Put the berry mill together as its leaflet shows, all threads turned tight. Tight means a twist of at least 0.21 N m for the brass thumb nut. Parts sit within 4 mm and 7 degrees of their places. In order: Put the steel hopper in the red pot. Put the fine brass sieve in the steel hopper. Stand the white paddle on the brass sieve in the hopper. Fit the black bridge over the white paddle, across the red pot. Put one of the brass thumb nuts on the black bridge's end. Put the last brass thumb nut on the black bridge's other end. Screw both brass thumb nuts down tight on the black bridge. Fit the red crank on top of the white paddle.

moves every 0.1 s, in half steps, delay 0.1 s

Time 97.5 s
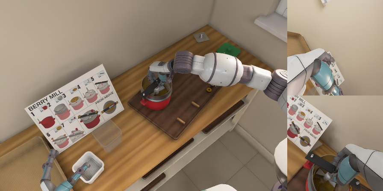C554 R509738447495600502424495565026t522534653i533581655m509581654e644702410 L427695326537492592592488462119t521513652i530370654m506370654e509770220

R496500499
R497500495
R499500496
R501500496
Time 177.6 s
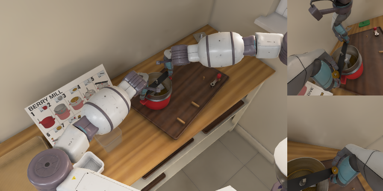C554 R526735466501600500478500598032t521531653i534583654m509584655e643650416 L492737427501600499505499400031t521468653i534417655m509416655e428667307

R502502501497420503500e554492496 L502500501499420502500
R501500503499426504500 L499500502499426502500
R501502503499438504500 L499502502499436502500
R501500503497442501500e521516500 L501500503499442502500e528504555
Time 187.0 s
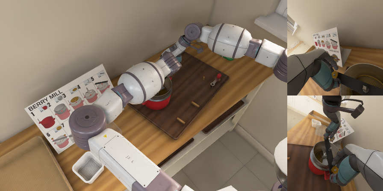C554 R527735467499600500403499476032t521532654i534584655m509584655e645675416 L491737428500600500600500507031t522468653i533416655m509416655e449664342

L502500501
hold
hold
hold
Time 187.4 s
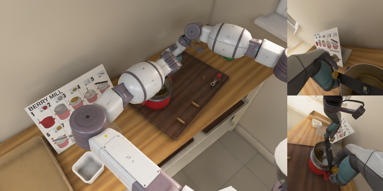C554 R527735466500600500403500476032t521532654i534584655m509584655e645675416 L492737428500600500600500507031t522468653i533416655m509416655e450664342

hold
hold
Rt500504500i500495500m500497500 Lt500498500i500503500m500504499e500488500
Rt500506500i500494500m500495500 Lt500497500i500505500m500506499e500480500
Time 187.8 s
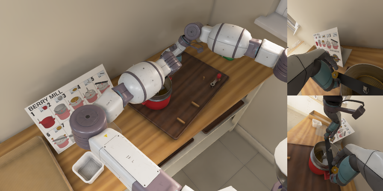C554 R527735466500600500403500476032t521532654i534584655m509584655e645675416 L492737428500600500600500507031t522468653i533417655m509416655e450664342

R499500502500502500500t500506500i500493500m500495500 L501500498500502500500i500505500m500506500
R500502500498504499500t500501500i500493500m500495500 L501502498500504500500t500497501i500505500m500499500
R500502500500508500500t500503499i499497499m500499499 L500500500500508500500t500502501i500505500m500499500
R500500500500514500500t501507498i499497498m500498499 L500500500500514500500i500505500
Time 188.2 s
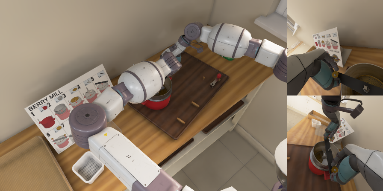C554 R527735466500600499402500478023t521535654i534577656m509579655e645675416 L492737428500600500600500505024t522465653i533422655m509419655e450662342

R502500501500534500500t501509498e532474500 L500500500500534500500t500497499i500501499m500503499
R502500501500554500500 L503500499500554500500t500493499i500502499m500504499
R500498500502564501500 L501498498502562501500t500493498m500504499e463480452
R500500500502562501500t501506499i499495499 L499500497503562499500m500504499
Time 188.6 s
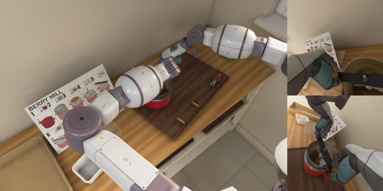C554 R527735466500600499401501514022t521537653i534578655m509580655e653667416 L492737428499600499595500470022t522464653i534424654m509420655e444659335

R500500500502558501500 L499500497501560498500i499503499
R499500502500556500500e504440499 L498500499500556500500e466490449
R499500502500556500500e490434499 L498498499502556501500t498495499
R500500500501558498500 L498498499501558498500
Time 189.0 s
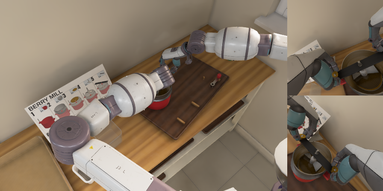C554 R527735466500600499416501554023t522536654i534578655m509580655e654655415 L492737427499600499574500432022t523465653i533424654m509421655e437657325

R500500500503562499500 L496498499501562498500
R499500502502564501500e474480502 L496500499501562498500e468498442
R499498502502566501500 L496500499501566498500
R499500502501572498500 L496498499501572498500e474496443
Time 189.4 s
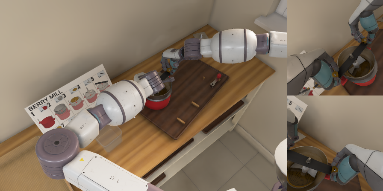C554 R527735466500600500449500586023t522536654i534578655m509580655e649651416 L492737427499600499535499406022t523465653i533424654m509421655e431657314

R497500501501576498500 L496500499501574498500
R497500501503570499500e437494501 L496500499501570498500e484490463
R499500502503562499500 L496500499501564498500
R499500502501558498500 L496500499501560498500
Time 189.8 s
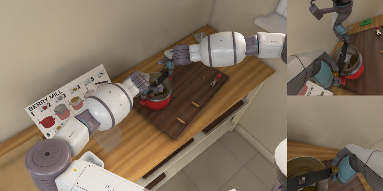C554 R526735466499600500493500600023t521536654i534577655m509579654e640650416 L492737427499600499489499401022t523464653i533424654m509421655e429655308

R499500502499558497500e436502496 L496500501499558497500
R500500500501558498500 L496500501499556497500
R498500499501556498500 L497500501501556496500e499532502
R497500501499556497500t500508498i499498499 L497500501501556498500e500560506
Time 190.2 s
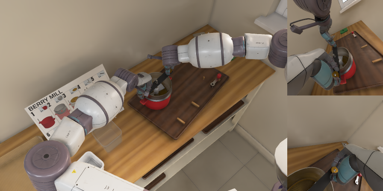C554 R527735466499600500541500591023t521535654i534577655m509579654e625652415 L492737427499600500444500417022t523464653i534424654m509421655e428658307

R497500501499556497500 L496500501501556498500e506574514
R499500502501560498500 L496500501499560497500
R499500502501554498500e441514487 L497498501499556497500
R500502500501532498500 L499500502498534499500
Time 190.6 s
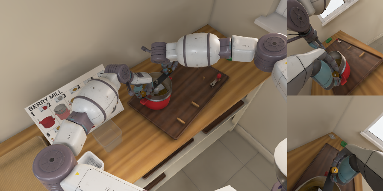C554 R526736466500600500575500566023t519535654i533577654m509579654e612656413 L492737426500600500415500447022t523464653i534424654m509420655e430669311

Rt503508498
Lt497495499
Rt504506499i500498500 L499500502500500500500
Rt503506499 Lt497496499i500502500
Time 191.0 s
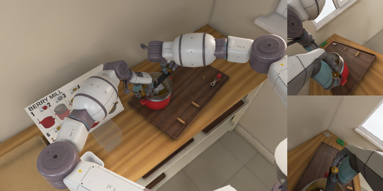C554 R526736466500600501578499563023t520536653i533578654m509579654e610656413 L492737426500600500413500451022t522464653i534424654m509421655e431670312

Rt501504500i500498500m500499500 L499500502500498500500t499498500i500501500m500502500
R499500502497496501500t500501500i500499500m500499500 L499500502500494500500t500499500i500501500m500501500
R499500502497484501500t499500500i500500499m500501500 L497500501500486500500t501500500i500499500m500499500
R500500500500462500500t500500499i500501500 L497500501500464500500
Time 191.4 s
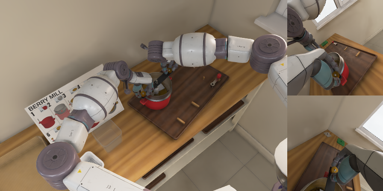C554 R526735466500600500576500565024t520535654i534578655m509580655e611656413 L492737427500600500414500449023t522465654i534424655m509420655e431670312

R500500500500444500500t500499500i500502500m500502500 L500500500500442500500t500501500i500499500m500499500
R503500499499436502500t500499500e566476511 L500500500500434500500i499499500m500498500
R503500499499436502500t500497500i500504500m500504500 L502498501502436501500t500504499i499497499m500496499
R503500499499438502500m500503500 L502498501502440501500t500503500m500497500e493492483
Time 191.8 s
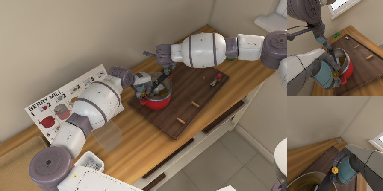C554 R526735466501600500544500590028t520533654i534580655m509581655e621652415 L492737427500600499442499418026t522466654i534421655m509418655e428666307

R500502500499438502500 L502502501500440500500t500501500i500498499m500498500e496522486
R500502500499436502500 L499502502500436500500i500497500
R500500500497434501500t501501500i500501500e566494502 L497498501502434501500t499499500
R503502499497432501500 L500500500501432503500
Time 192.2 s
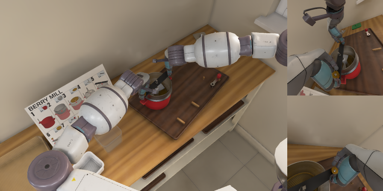C554 R526735466501600500492500600033t521531654i534583655m509584655e637650416 L492737427501600500491500400031t522468653i533417654m509416655e427668304

R504502499499428502500e567504501 L502500501499428502500
R502500501499422504500e560492496 L503498503499422502500
R502500501497422503500 L501500503499422502500
R501498503497432503500e539502498 L501500503499432502500
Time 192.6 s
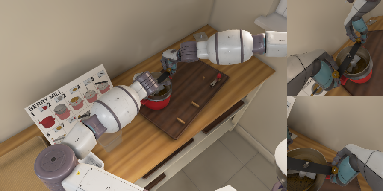C554 R527736466501600500446500584032t521532654i534584655m509584655e647649416 L492737427501600500539500408031t521468653i533417654m509416655e430669310

R502504501497440503500 L500504500499440502500
R500500500499444502500 L500502500499444502500
R501496503499446502500 L500498500497444501500
R500500500497444501500 L502500501497444503500e535506555
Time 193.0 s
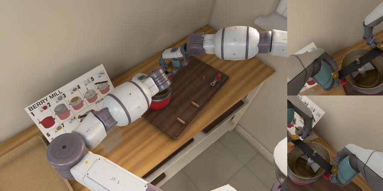C554 R527735466501600501412501548032t521532654i534584655m509584655e654653415 L492737428501600501579500438032t521468653i533417654m509416655e436673323

R500502500497444501500e504578501 L502502501497444503500
R500500500497444501500e498600499 L502502501496444501500
R502506501497440501500e482600498 L502506501496440501500e537490556
R499504502497436501500 L502502501497436501500e542458560
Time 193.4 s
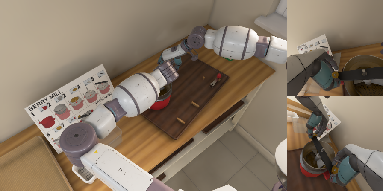C554 R527735466500600501400500506032t521532654i534584655m509584655e652671415 L492738428501600501597500477032t521468653i533417654m509416655e444673334

R500500500498446499500 L500496500497446501500e537448550
R498498499498462499500 L500498500496462501500e526458536
R499502497498480499500 L501502496496480501500
hold
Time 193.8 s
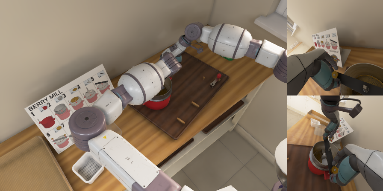C554 R527736466500600499403500476032t521532654i534583655m509584655e645677416 L492738428500600500600500507032t521468653i533417654m509416655e449666341

R500498500
L502500501500500500500
hold
Rt500503500i500499500m500498500 L500500500t500498500m500502500
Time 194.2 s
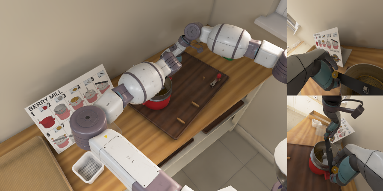C554 R527736466500600499403500476032t521532654i534583655m509584655e645676416 L492737428500600500600500507032t521468653i533417654m509416655e449666342

Rt500506500i500495500m500495500 Lt500495500i500503501m500505500e500486500
Rt500506500m500494500 Lt500494500m500506500
Rt500506500i500494500m500494500 L502498501500502500500t500495500i500505500m500506500e500484500
R500500500500502500500t500501500i500494500m500499500 Lt500501500i500507500m500501500
